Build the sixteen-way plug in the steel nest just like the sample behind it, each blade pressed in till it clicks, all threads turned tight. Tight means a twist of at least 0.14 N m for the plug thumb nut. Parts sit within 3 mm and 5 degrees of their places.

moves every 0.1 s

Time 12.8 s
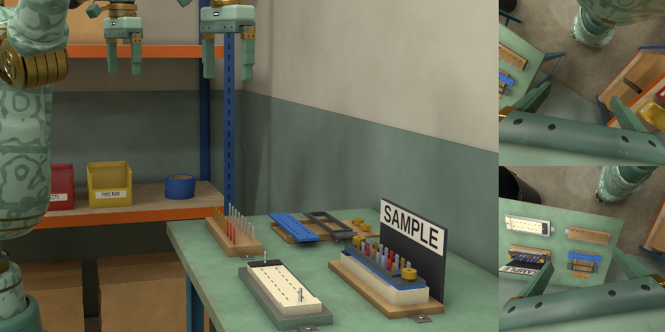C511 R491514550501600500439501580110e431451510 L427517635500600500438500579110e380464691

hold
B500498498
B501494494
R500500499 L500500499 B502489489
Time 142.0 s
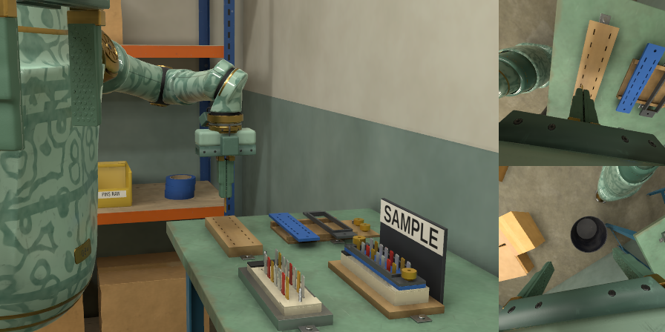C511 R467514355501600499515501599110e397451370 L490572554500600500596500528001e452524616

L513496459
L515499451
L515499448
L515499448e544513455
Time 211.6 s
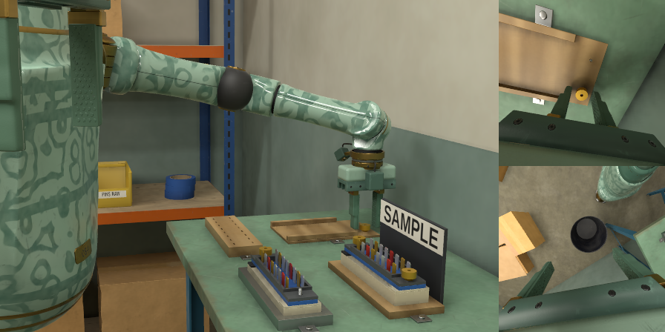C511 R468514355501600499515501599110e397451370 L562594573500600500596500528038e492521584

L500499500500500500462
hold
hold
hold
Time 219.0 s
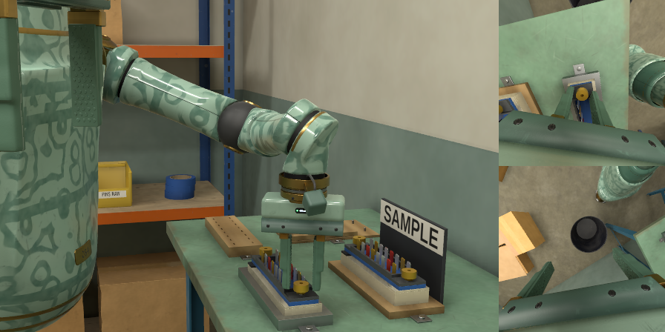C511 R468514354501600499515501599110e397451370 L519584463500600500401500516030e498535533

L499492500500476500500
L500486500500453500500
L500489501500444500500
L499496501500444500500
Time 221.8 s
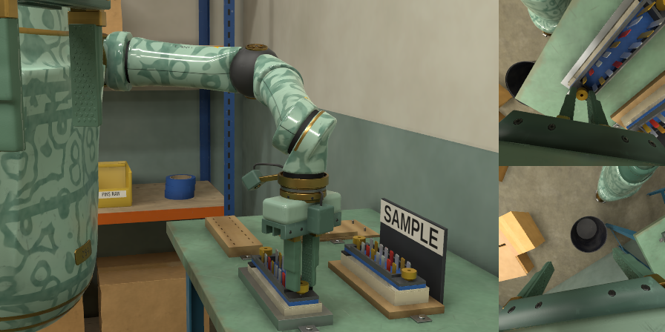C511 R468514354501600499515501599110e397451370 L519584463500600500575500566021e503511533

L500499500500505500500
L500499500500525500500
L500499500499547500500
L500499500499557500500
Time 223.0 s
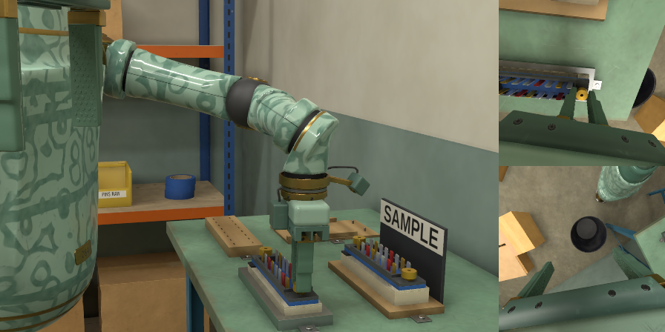C511 R468514354501600499515501599110e397451370 L519584463499600500502500400021e501525534

L500499500499559499500
L500499500499559499500
L500499500500559500500
L500499500500559500500
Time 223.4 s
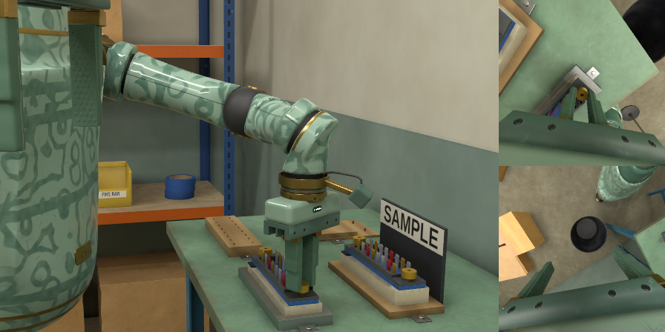C511 R468514355501600499515501599110e397451370 L519584463500600500431500427021e500529534

L500499500499559500500
L500499500499558500500
L500499500499555500510
L499499500500534500508
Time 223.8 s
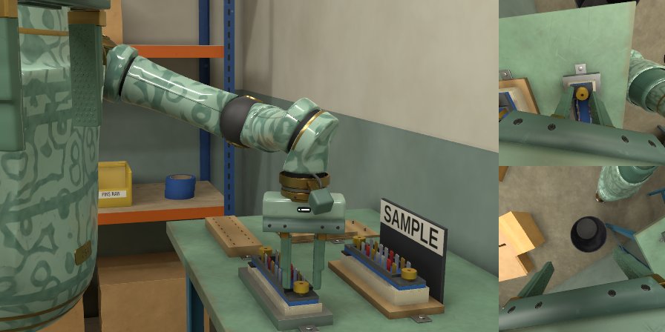C511 R468514355501600499515501599110e397451370 L519584463500600500401500512031e499533534

L499499500500507500500
L499494500500477500500
L500488500500453500500
L500490500500444500500
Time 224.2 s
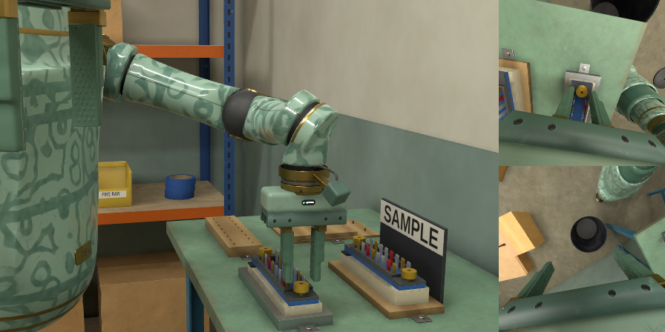C511 R468514355501600499515501599110e397451370 L519581463500600500405500469029e500530534

L499496500500444500500
L499499501500444500500
L500500501500445500500
L500500500500445501500
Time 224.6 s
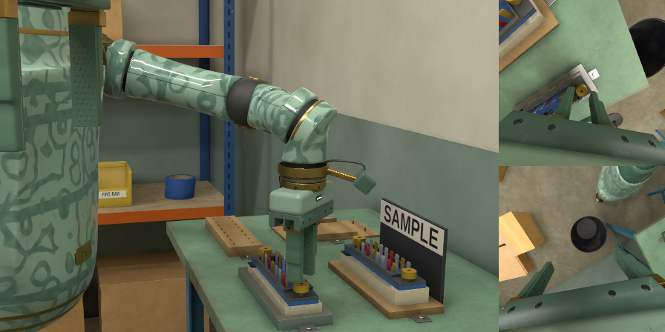C511 R468514355501600499515501599110e397451370 L519580463500600500450500413029e502525535

L500500500500444501500
L500499500500444500500
L499499501501445500500
L499499501501445501500
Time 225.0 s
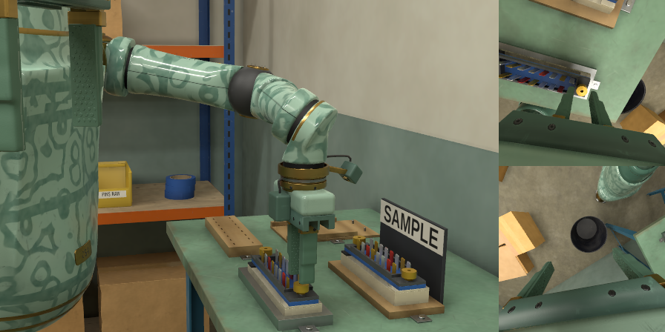C511 R468514355501600499515501599110e397451370 L519581463500600500541500409029e503520534

L500499500500445501500
L500500500500445500500
L499499500500445500500
L499499500500445500500
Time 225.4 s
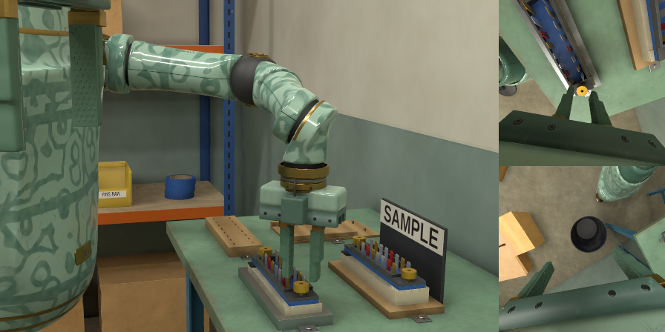C511 R468514355501600499515501599110e397451370 L519581463500600500592500460029e503514534

L500499501500445500500
L500499501500445501500
L499501500500446501500
L500506500501456500500
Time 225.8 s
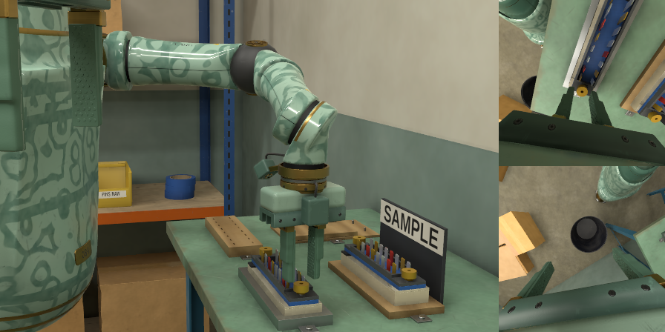C511 R468514355501600499515501599110e397451370 L519581463500600500588500548029e503509533

L500511500500469500500
L499508500500484500500
L499503501500495500500
hold
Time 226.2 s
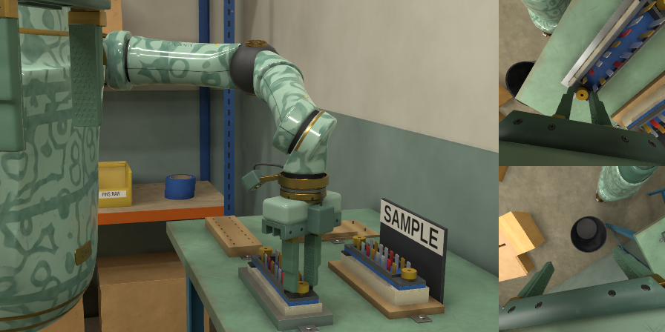C511 R468514355501600499515501599110e397451370 L519584463500600500575500566029e503509532

hold
L500499500500500500471
hold
hold
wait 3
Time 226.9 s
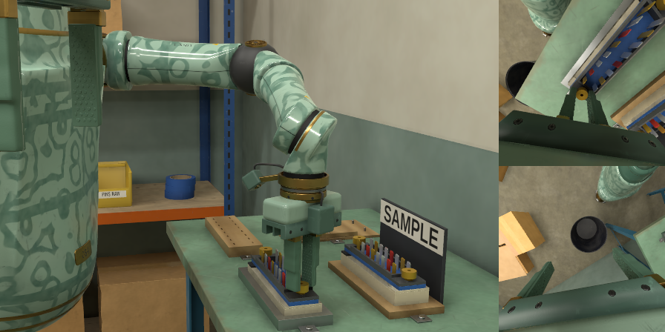C511 R468514355501600499515501599110e397451370 L519584463500600500575500566021e503509532

hold
hold
L499500500500504500500
L500500500500525500500
L500500500500547500500e499509503
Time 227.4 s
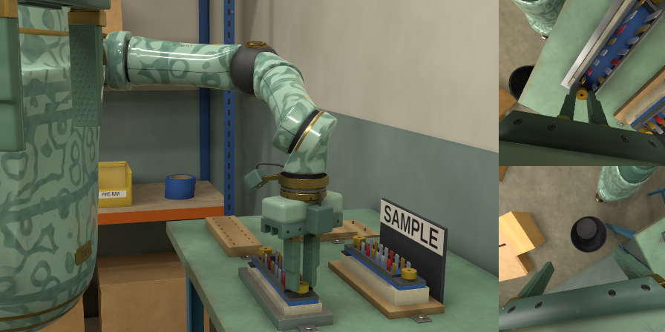C511 R468514355501600499515501599110e397451370 L519584463500600500580500560021e503510532

L500500500499557500500
L500500500499559500500
L500500500500559500500
L500500500500559500500
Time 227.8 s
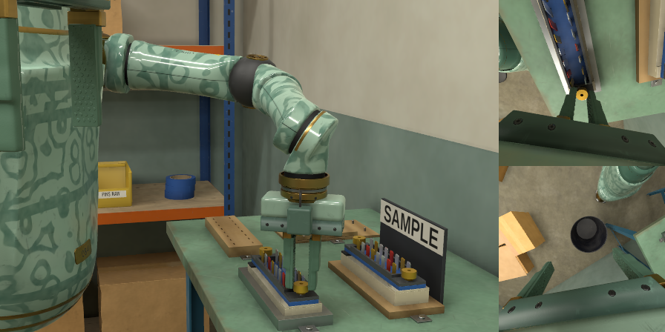C511 R468514355501600499515501599110e397451370 L519584463500600500595500468021e503516534

L500500500500559499500
L500500500499558499500
L501500500499558500500
L501500500499558500500e499508501
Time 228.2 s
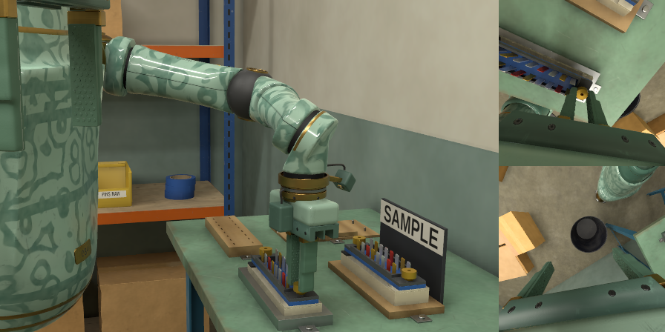C511 R468514355501600499515501599110e397451370 L519584463499600500545500411020e502521534

L501500500499559499500
L501500500499559499500
L501500499499559499500
L501500499499559499500
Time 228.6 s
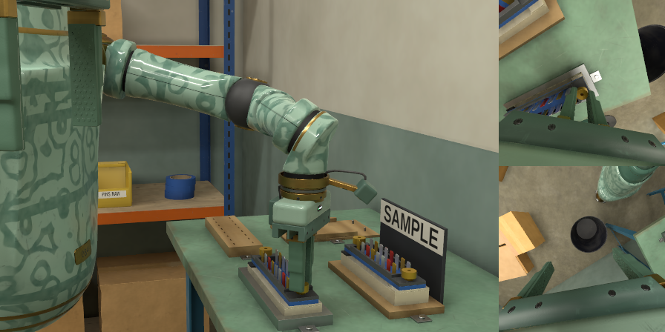C511 R468514355501600499515501599110e397451370 L519584464499600500449500414020e501525534

L501500499499559499500
L501500499499558499500
L500500499499558500500
L500500499499555500510
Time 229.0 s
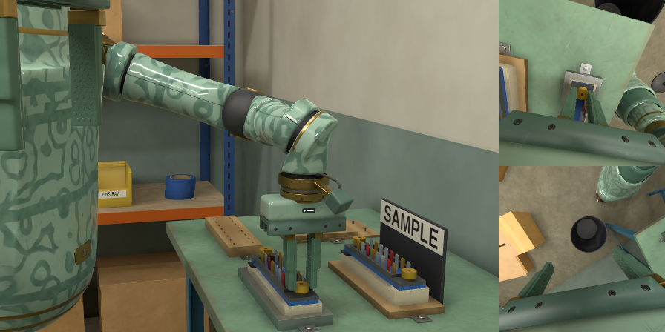C511 R468514355501600499515501599110e397451370 L519584464500600500403500474020e500530534

L500500499499535500500
L500500499500512500500
hold
L499498500500496500500
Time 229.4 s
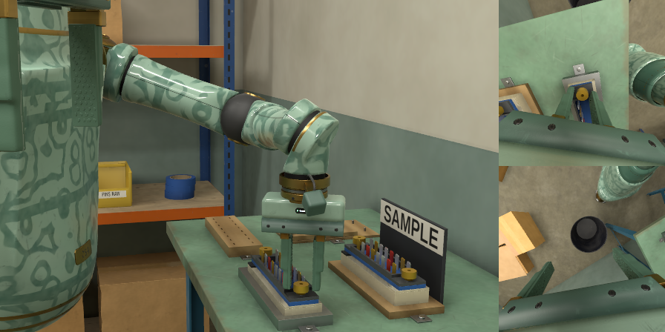C511 R468514354501600499515501599110e397451370 L519584463500600500401500516030e499532533

L499493500500475500500
L499488500500453500500
L500490500500444500500
L500496501500444500500
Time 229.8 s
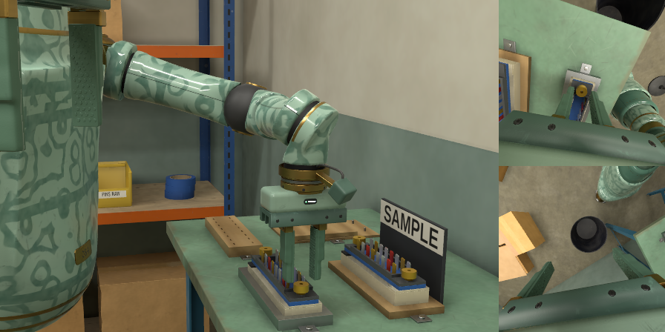C511 R468514354501600499515501599110e397451370 L519581463500600500405500469030e501526534

L500499501500444500500
L499499500500445500500
L499499500500445500500
L499500500500445500500
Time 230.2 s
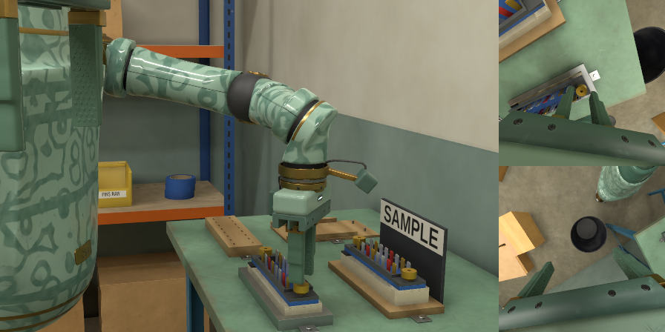C511 R468514354501600499515501599110e397451370 L519581463500600500469500405030e502522534

L500500500500445500500
L500499501500445501500
L500499501500445501500
L500499500500444500500
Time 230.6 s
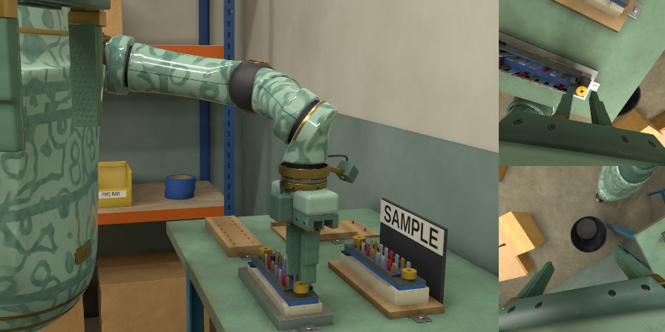C511 R468514354501600499515501599110e397451370 L519581463500600500541500409030e503517534

L499499500500444500500
L499499500500445501500
L500500500500445501500
L500499500501445500500
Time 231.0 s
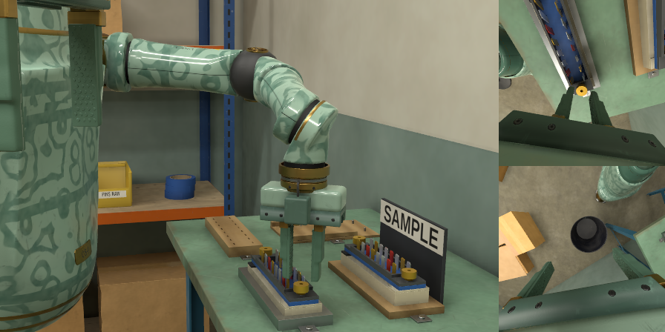C511 R468514354501600499515501599110e397451370 L519581463500600499595500470030e503511534

L499499500501445500500e500483495
L499500500500447500500
L500506501500456501500
L500511501500469501500
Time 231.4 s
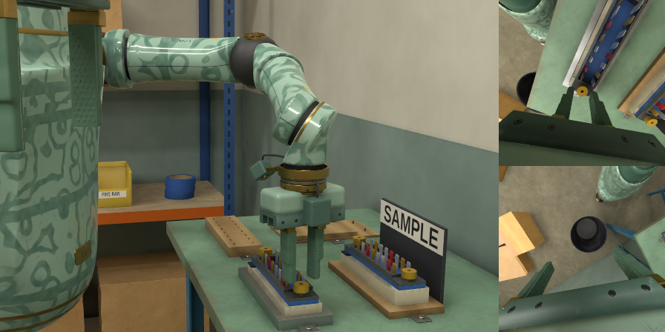C511 R468514354501600499515501599110e397451370 L519582463500600500584500554030e503506532

L499509500500483500500
hold
hold
hold
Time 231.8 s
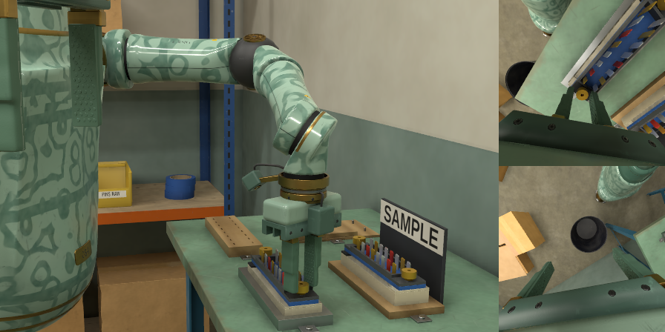C511 R468514354501600499515501599110e397451370 L519584463500600500575500566030e503506531

L500499500500501500470
hold
hold
hold
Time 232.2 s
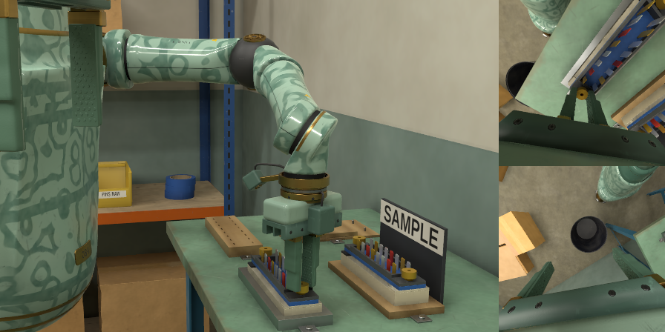C511 R468514355501600499515501599110e397451370 L519584463500600500576500565020e503506531

L500500500500504500500
L500500500499524500500
L500500501499547500500
L500500501500557500500
